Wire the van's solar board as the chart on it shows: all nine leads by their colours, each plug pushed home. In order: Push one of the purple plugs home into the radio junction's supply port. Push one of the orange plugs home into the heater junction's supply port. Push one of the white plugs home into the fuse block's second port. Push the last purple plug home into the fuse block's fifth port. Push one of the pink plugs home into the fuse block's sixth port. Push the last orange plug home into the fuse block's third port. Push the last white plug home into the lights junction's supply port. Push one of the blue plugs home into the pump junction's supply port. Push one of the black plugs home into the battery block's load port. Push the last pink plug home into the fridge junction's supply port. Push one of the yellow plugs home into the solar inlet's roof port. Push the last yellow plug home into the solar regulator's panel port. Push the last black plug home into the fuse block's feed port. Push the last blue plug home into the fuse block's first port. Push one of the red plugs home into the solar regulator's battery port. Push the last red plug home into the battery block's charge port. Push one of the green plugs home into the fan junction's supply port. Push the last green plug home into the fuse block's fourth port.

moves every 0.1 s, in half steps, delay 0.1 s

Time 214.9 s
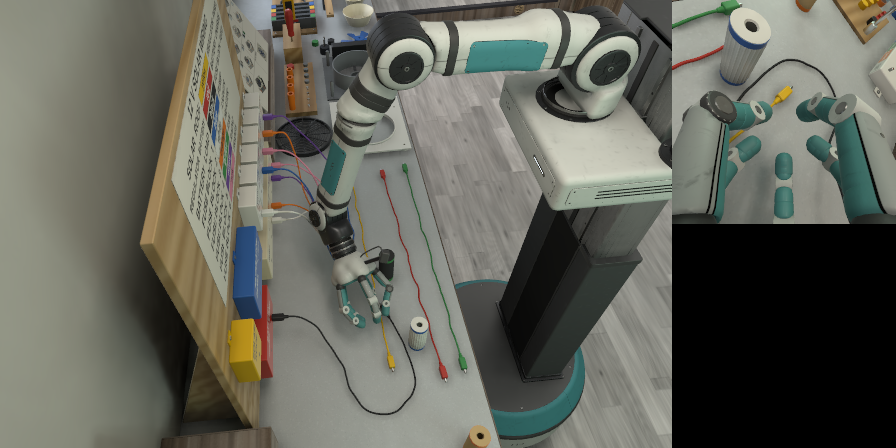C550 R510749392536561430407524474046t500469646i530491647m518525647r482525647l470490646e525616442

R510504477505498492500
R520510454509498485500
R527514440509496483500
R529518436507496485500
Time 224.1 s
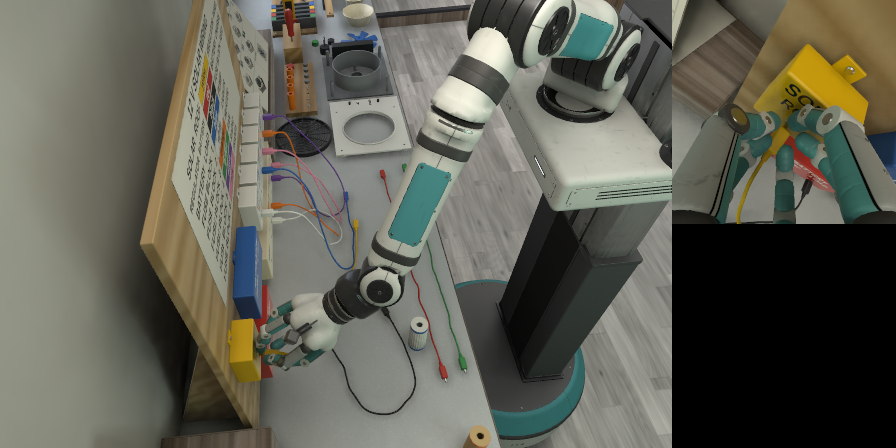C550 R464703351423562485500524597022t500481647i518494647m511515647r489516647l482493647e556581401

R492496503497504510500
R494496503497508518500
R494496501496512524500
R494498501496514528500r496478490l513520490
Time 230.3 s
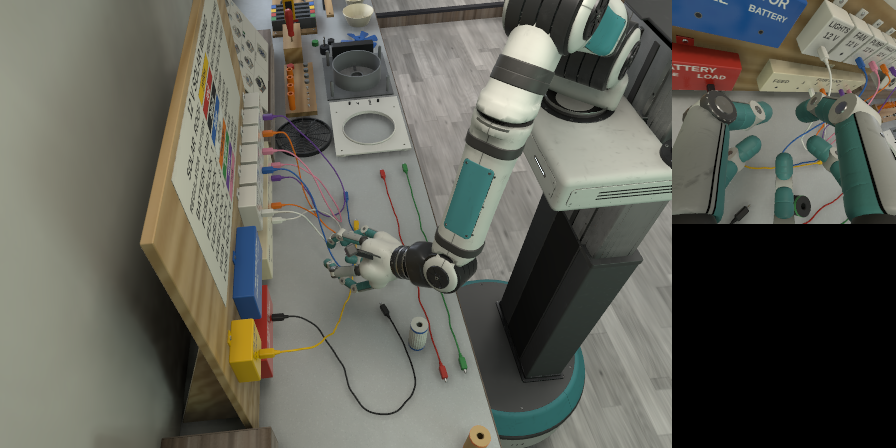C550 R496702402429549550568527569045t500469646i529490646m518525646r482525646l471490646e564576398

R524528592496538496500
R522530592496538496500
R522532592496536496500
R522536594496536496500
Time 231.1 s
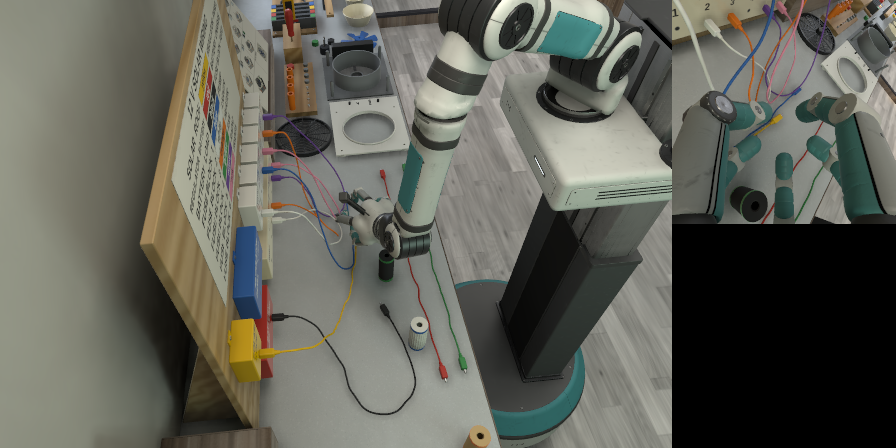C550 R506718443469557576595525519045t500469646i529490646m518525646r482525646l471490646e547584410

R492564572494536499500
R482566553496534500500
R475562534496530500500
R474552520496524500500
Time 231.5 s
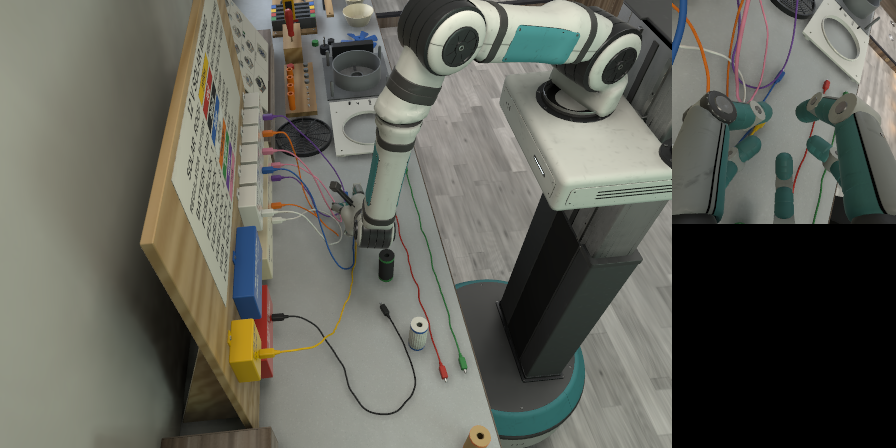C550 R505732459491560580597524492045t500469646i529490646m518525646r482525646l471490646e535597420

R479538512498518500500
R490518505
R498504502498502502500
hold
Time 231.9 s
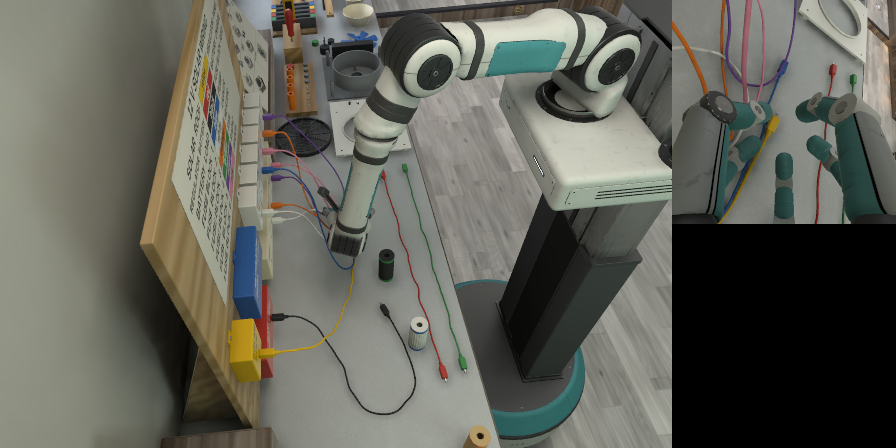C550 R500741462503561579595524478045t500469646i529490646m518525646r482525646l471490646e531607424

hold
R505510512499490506500
R510522523497480512500
R516528529497476514500
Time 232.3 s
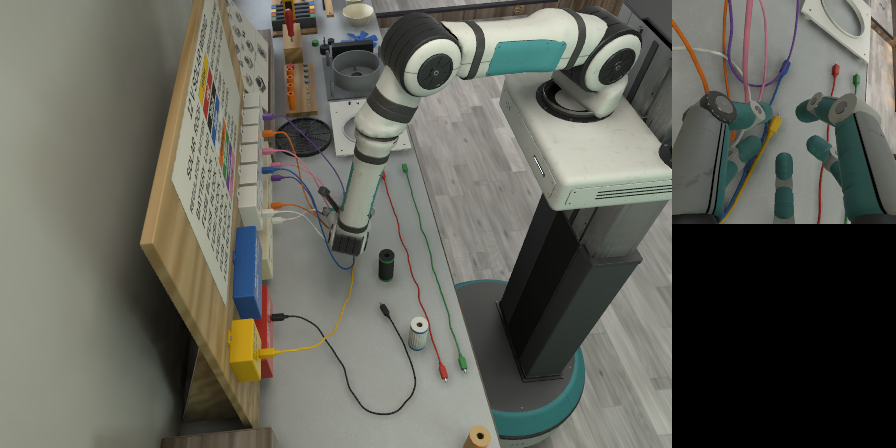C550 R500742462499562579595526481045t500469646i529490646m518525646r482525646l470490646e531607424

R515528531497476514500
R516530529497476514500
R516532527499474514500
R514536527501476508500
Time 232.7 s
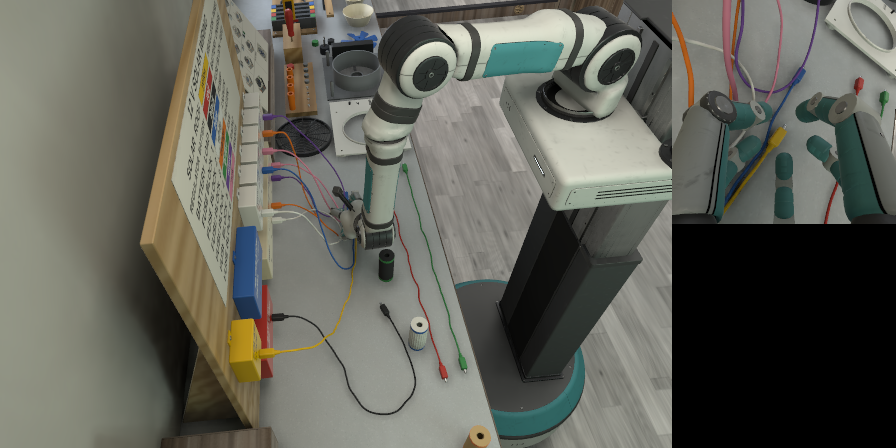C550 R502749469479562575594535497045t500469646i529490646m518525646r482525646l470490646e529609426

R510538525502480504500
R506536519500488502500
R503530510t500501500i499500500m499499500r501499500l501501500
R501516506t500504500i496501500m497496500r503496500l504502500
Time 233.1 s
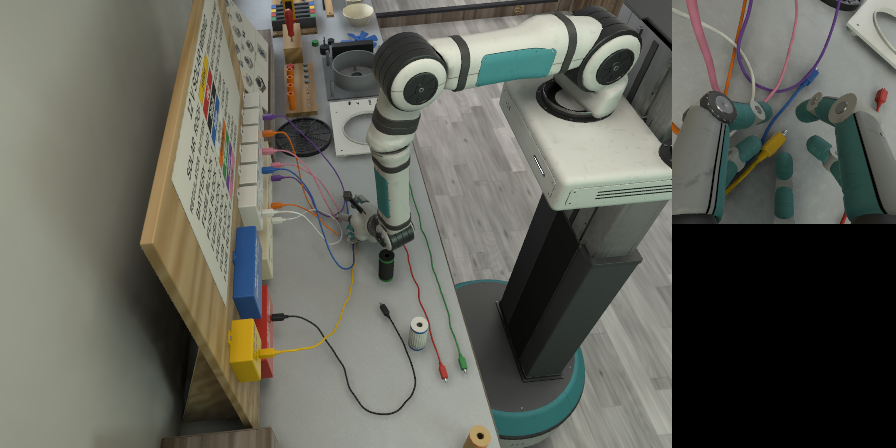C550 R504758473466561572591539511045t500469646i529490646m518525646r482525646l470490646e527618429

R500506502
Rt500504500i496502500m497496500r501497501l504501500
R500502502t500504500i496502500m497496500r500497501l504501500
Rt500504500i496501500m497496500r501496501l504501500
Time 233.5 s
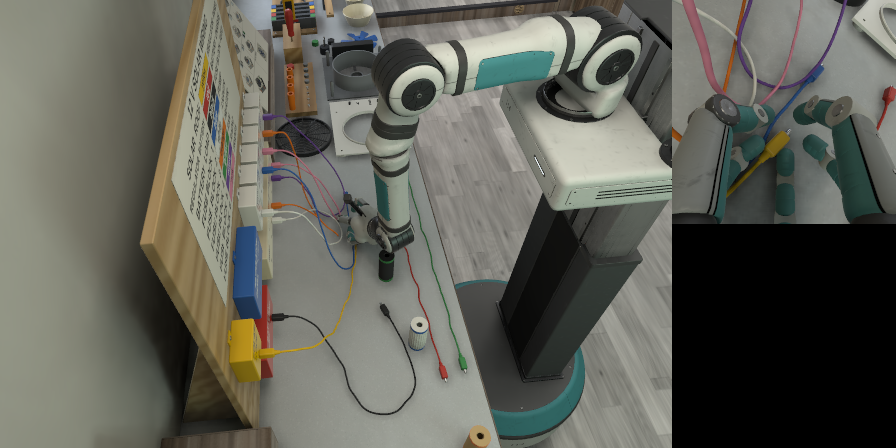C550 R504760474466561571591539511035t500473646i526492646m516521646r487520646l474492646e527620429

R502502502t500504500i495501500m497496500r498500500l499500500
Rt500504500i495501500m497496500l499500500
R502502502t500504500i495502500m497496500
R502500502t500504500i495502500m497496500
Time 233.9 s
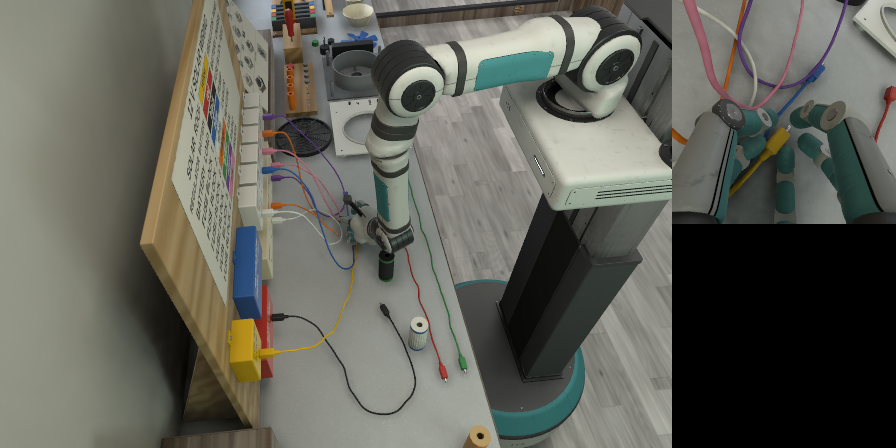C550 R504761474466561571591539511027t500478646i521493647m512517647r489518646l475491647e527621429

R502498502t500500499i499501499m499499499r498500501l502502499
R502494502t500502498i495501497m497496497r501496499l506503497
R502486502t500505497i492503495m495493495r504492497l511504495
R502474502t500506497i491503495m494492495r505491495l511504495
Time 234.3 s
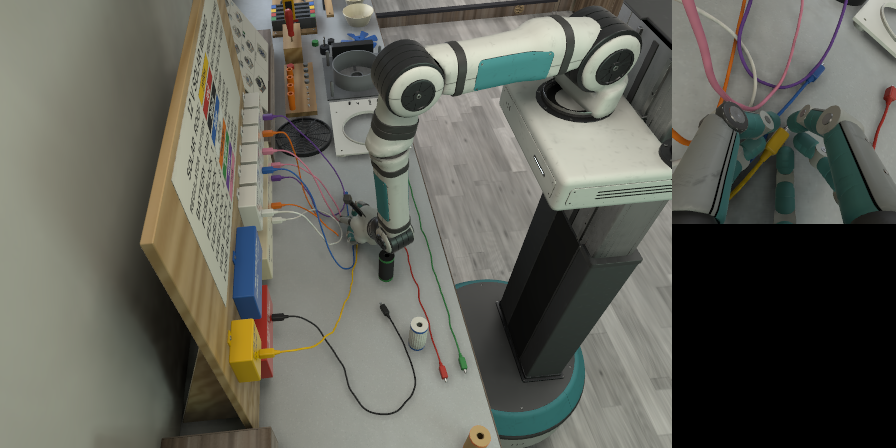C550 R504760474466561571591539511022t500481645i517495646m510514646r489518645l476492646e527620430

R502464502t500505498l509504496
R500452502502500494500l507505497
R498442502505500486500
R496436500506500480500
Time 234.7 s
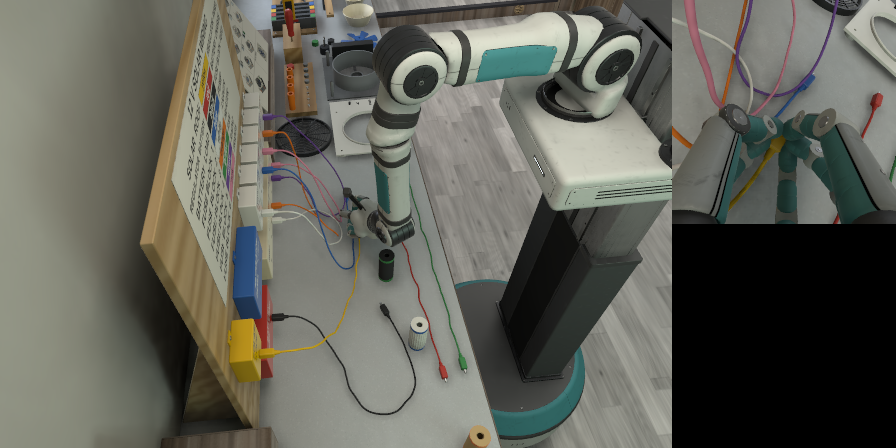C550 R504753474466561572592537512010t500486643i510496642m505508642r494515643l482491644e528613430

R496438500508500481500
R498460500505500486500
R502486502
hold
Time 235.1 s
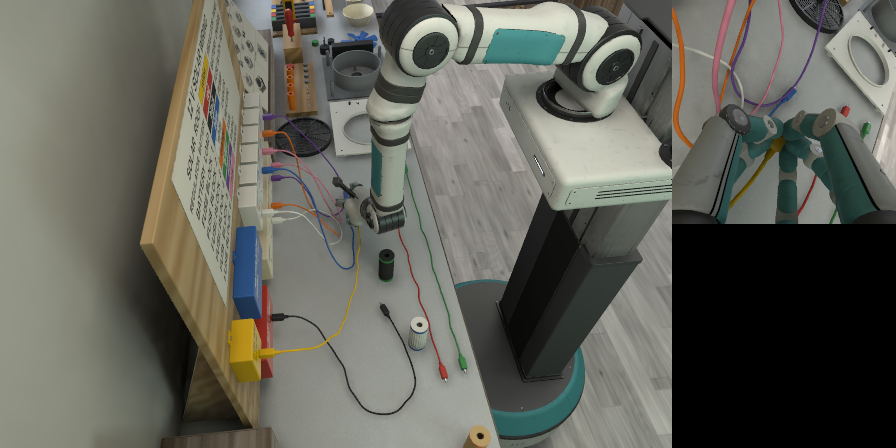C550 R503741473474562574596525513010t500486643i510496642m505508642r494515643l483491644e530601430

hold
hold
hold
Rt500500501i499501499m499498499r500494498l504505498
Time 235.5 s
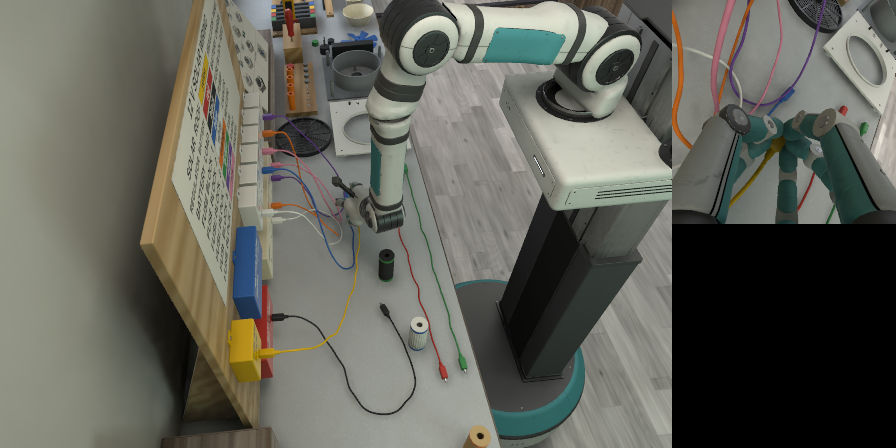C550 R503741473475562575596524513010t500486643i510496642m505508642r494515643l483491644e530601430

R502498502t500497501i503500501m502502501r498497500l502504500
R502496502t500494503i508498504m506507504r496501503l499503502
Rt500494503i509498504m506508504r495502503l498502502
R502496502r495501502l499503501
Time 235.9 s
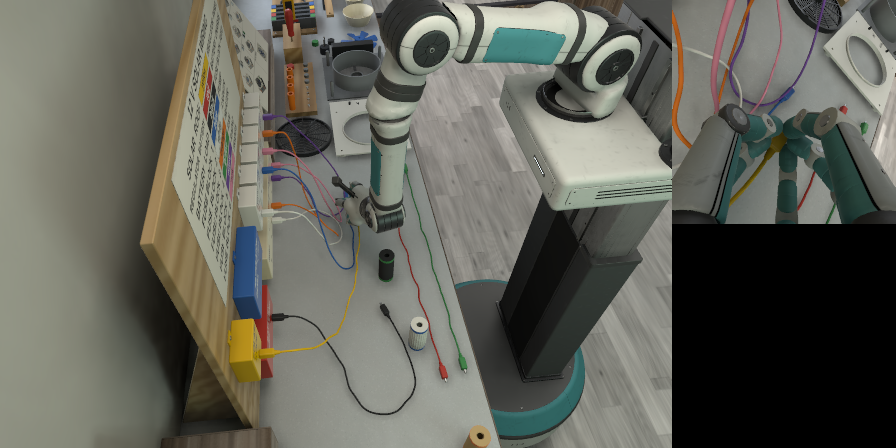C550 R503741473474562575596524513015t500484644i513495643m507510643r493516645l481491645e530601430

R502496502r495499501l500503501
R502496502r495498500
R502496502t500501500i499500501m500500501r497497500l502502500
Rt500503499i497501499m498497499r502494498l506503497
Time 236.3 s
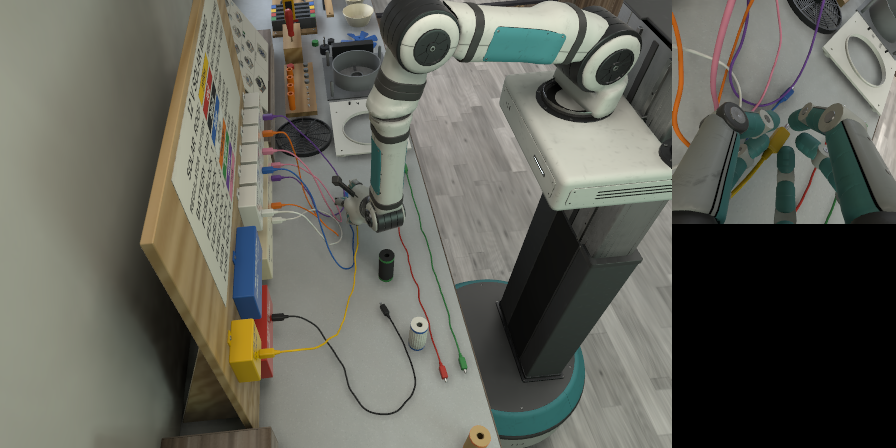C550 R503740473474562575596524513025t500480647i519494646m511516646r488519647l478492648e531600430

R502496502t500506497i492502496m495493496r506490495l510504494
Rt500500501i499500500m500499500r501496499l503502498
R500496502t500498501m501502501l501503500
hold
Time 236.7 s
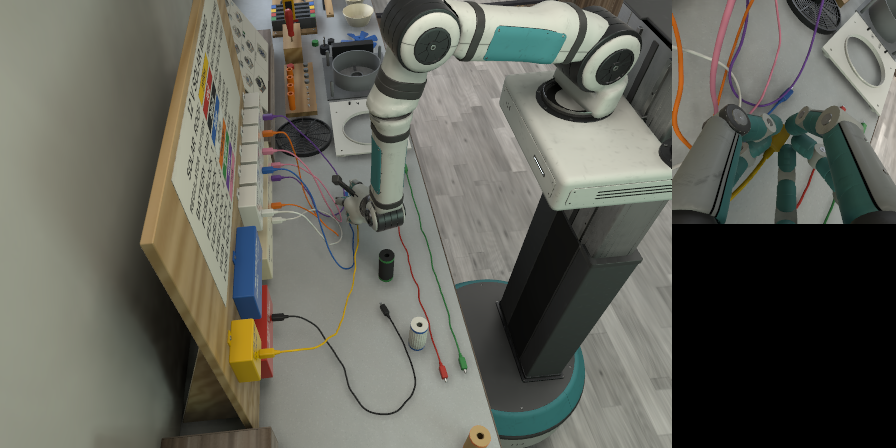C550 R503740474474562575596524513017t500484645i515495644m509512644r492517646l482491646e531600430

Rr497497500l501504500
Rr497496500l503505499
Ri501500500
Rr498495499l504505498
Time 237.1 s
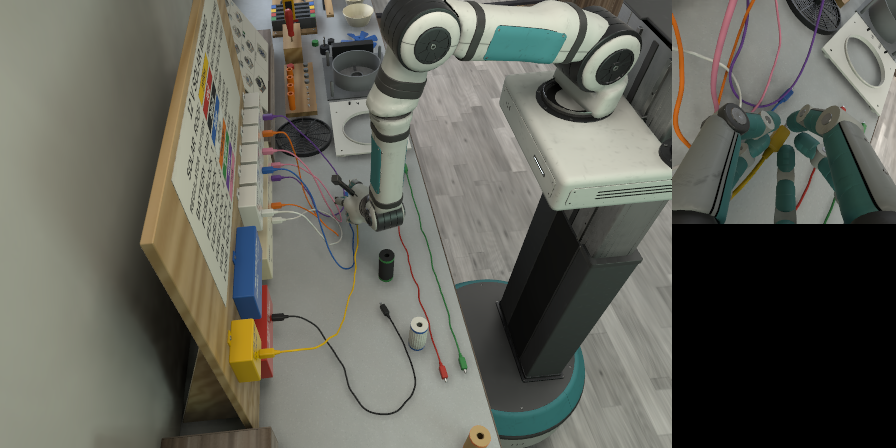C550 R503739474474562575596524513023t500481647i517494646m511515646r489518647l480492648e531600430

Rr498494498
Rr498493498l504506497
hold
Rr498493498l505506497
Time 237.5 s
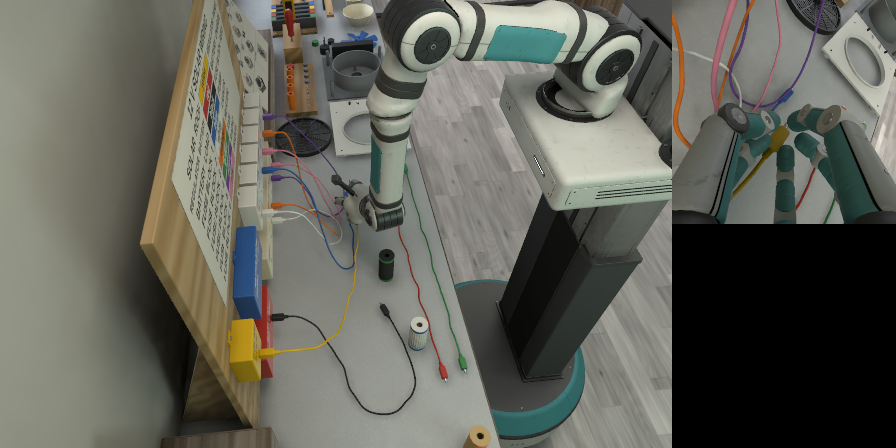C550 R503739474474562575596524513023t500481647i518494646m511515646r489518648l480492648e531600430

Rr498492497
R504494500l505507497
R512468497500490502500r498492497
R517440487500480502500r497492497
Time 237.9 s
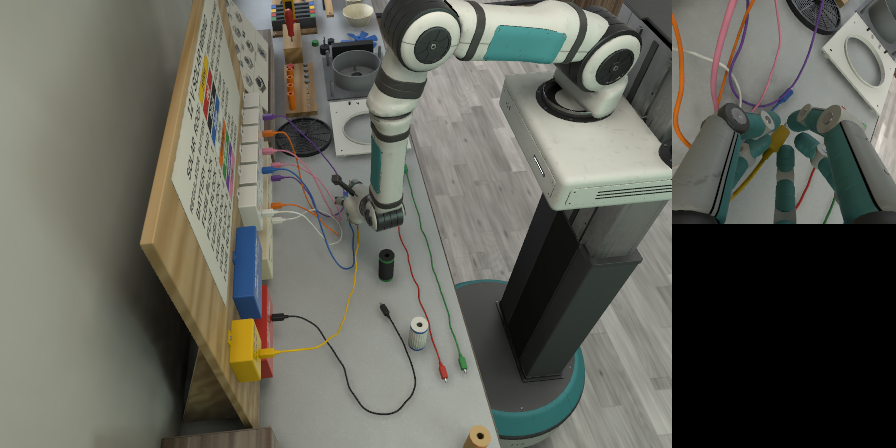C550 R503739473474562575596524513022t500481647i518494646m511515646r489517647l481492647e531599430

R515428465500472500500r497491497l505508496
R507428440500468500500l506508496
R498438426500468500500
R491448417500470500500r497490497
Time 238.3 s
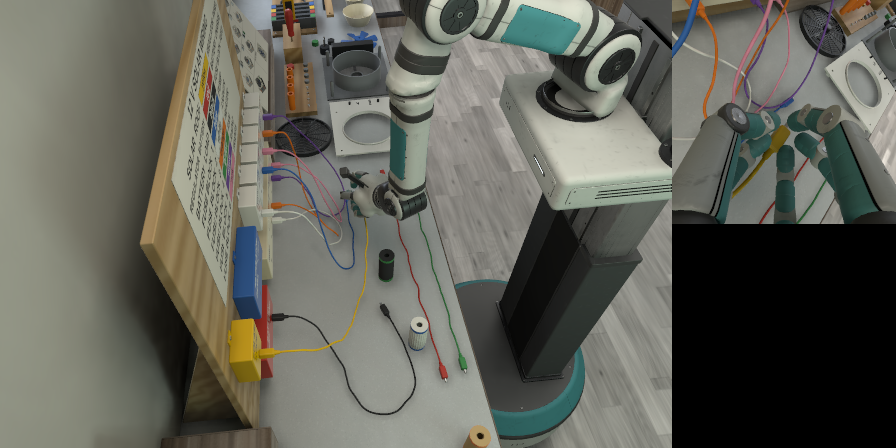C550 R505725465459561568591525532022t500481647i518494646m511515646r489517647l481493647e539585426

R485458412500468500500l506509496
R481464412500466500500
R481468412500466500500r496489497
R479470412500466500500
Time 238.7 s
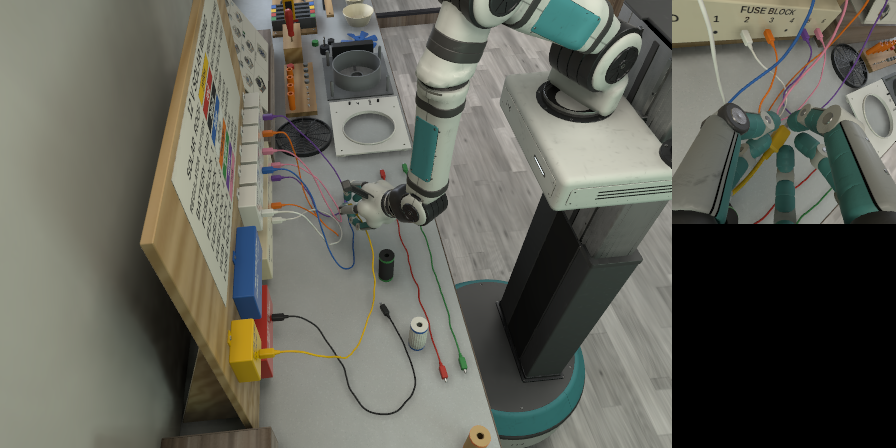C550 R501715445444561556581524554022t500481647i518494646m511515646r489517647l481493647e549576417

R477472412500466500500r496488497l506510496
R475474414498464500500l507510496
R473474415498464500500
R473476417500464500500
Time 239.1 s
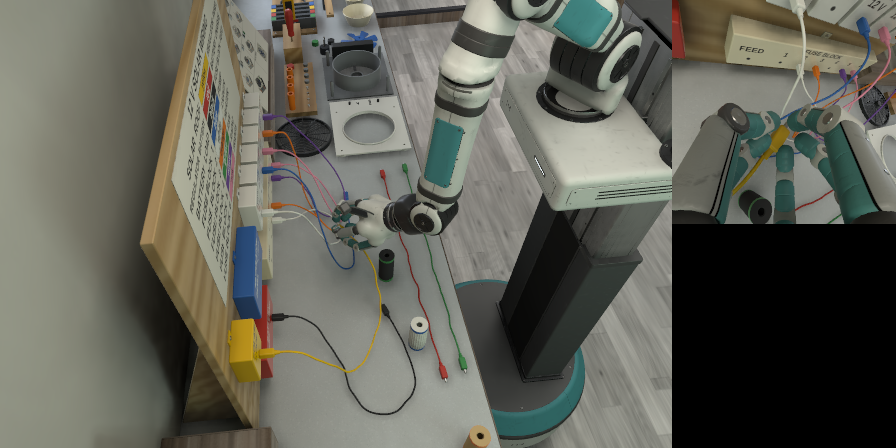C550 R496709424431561539563524573022t500481647i518494646m511515646r489517647l481493647e556571412

R471476415500464500500r497488496l507511495
R469476417498464500500r497487496l508511495
R462478421498464500500
R456482424498464500500
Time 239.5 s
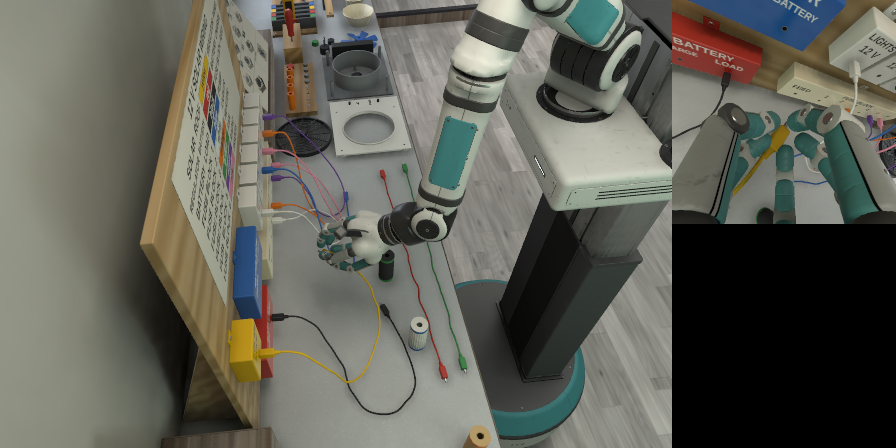C550 R489704404424562519541524588022t500481647i518494646m511515646r489517647l481493647e560568411

R449488434498466500500r496487496l508512494
R444492445500470502500
R447498463500478502500r496486496
R455504480498484500500r496486495
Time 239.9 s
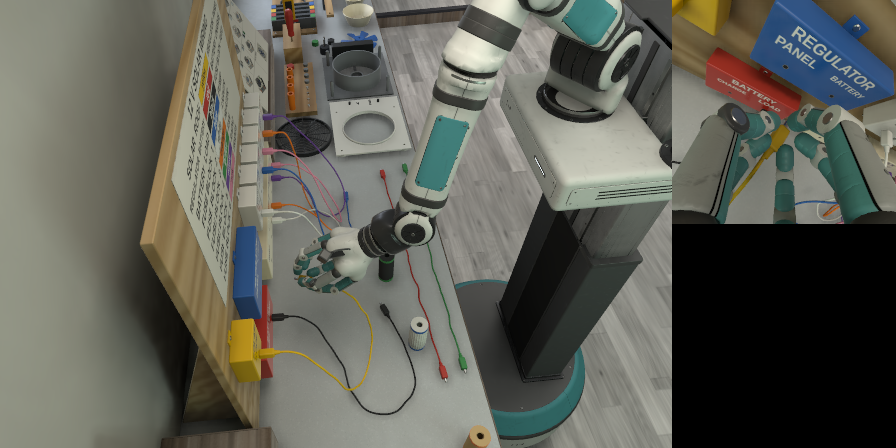C550 R477701388421561499518524595022t500481647i518494646m511515646r489517647l481493647e558569412

R477502492l508513494
R494498501
Rr496486495
Rr496485495l509513493
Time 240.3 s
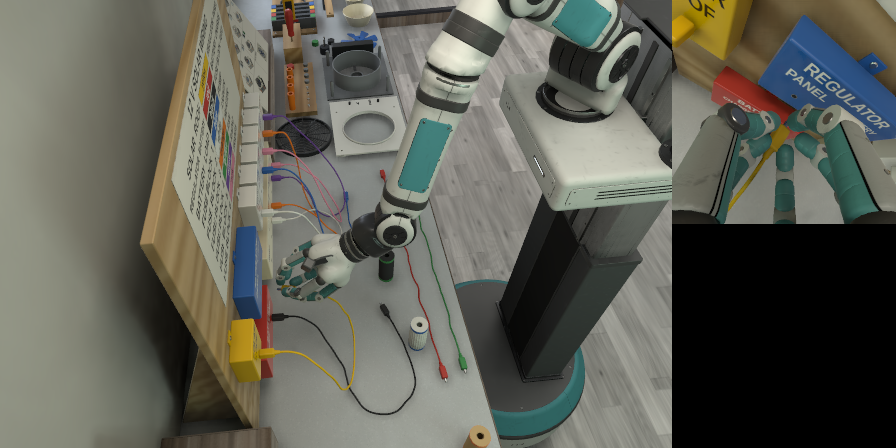C550 R471702384421561494511524596022t500481647i518494646m511515646r489516647l481493647e555571413

Rl509514493
hold
Rr495485494
hold
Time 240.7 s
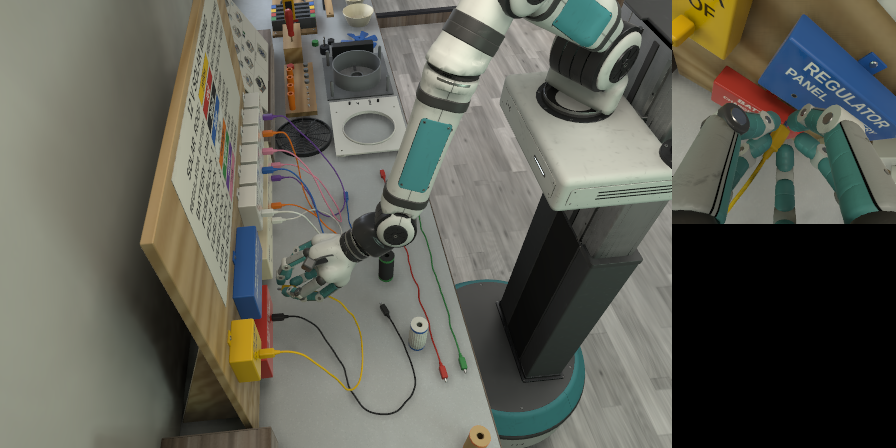C550 R471702385421561493511524596022t500481647i518494646m511515646r489517647l482493647e555571413

R496498502500494500500r495484494
R484498499500482500500l509515493
R478500500500480500500
R476500502
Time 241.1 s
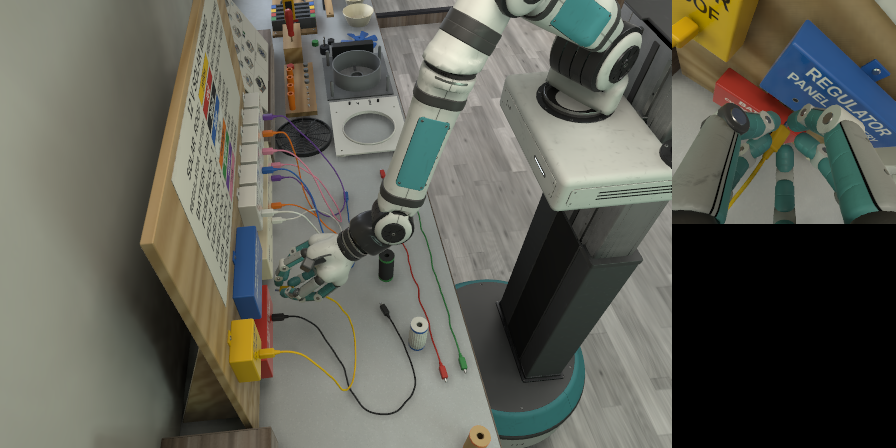C550 R469702384422561489505524597022t500481647i518494646m511515646r489517647l482493647e554571415

R478498500
R482496500r495483494
R486496501l509516493
R490496501
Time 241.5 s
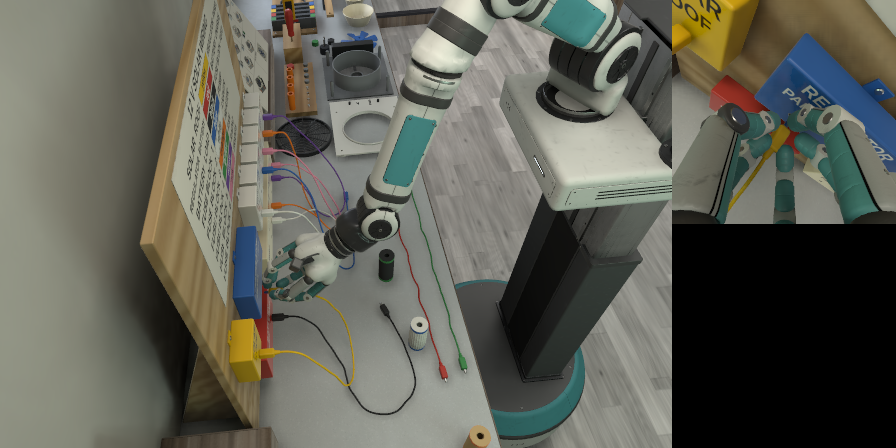C550 R464703384423562485501524597022t500481647i518494646m511515646r489517647l482493647e551573417

R494498501l509516492
R496498504
R494498505498500502500r495482493
R494496503498500506500l510516492
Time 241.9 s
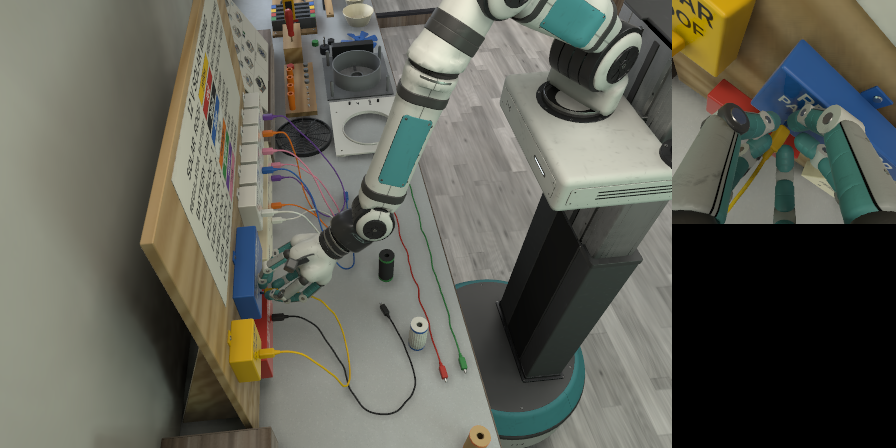C550 R462703383423562485501524597022t500481647i518494646m511515646r489517647l481493647e551573417

R494496503499504512500
R496498504496510520500l511517492
R496498502496512526500
R496498500495512530500
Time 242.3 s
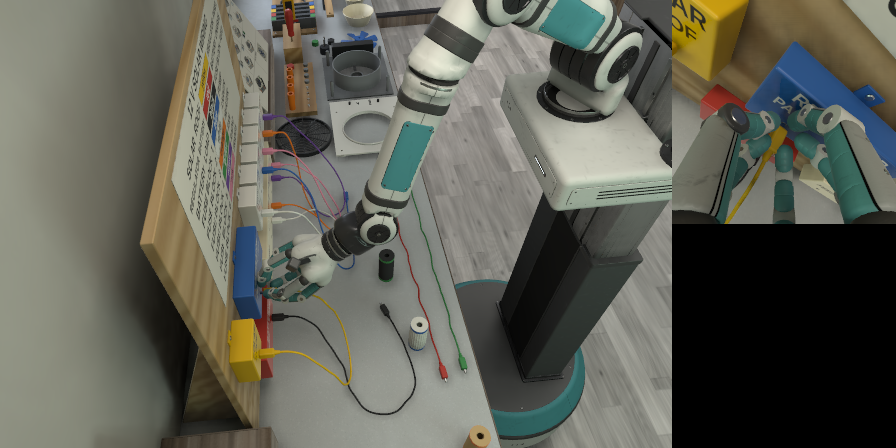C550 R461702384418555487502526597022t500481647i518494646m511515646r488516647l481493647e550576415

R496498502498512526500r496482493
hold
R494496503499502506500r497481493l512517492
hold
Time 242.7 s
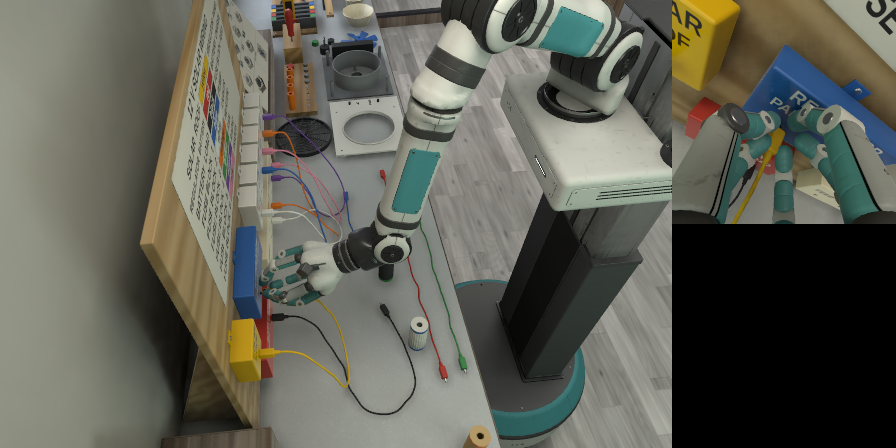C550 R462702384410542492505528596023t500481647i518494646m511515646r488516647l481493647e549581410

Rl512518492
Rr498481493
Rl513518491
Rt500503500i497501500m499497500r500494498l504506498
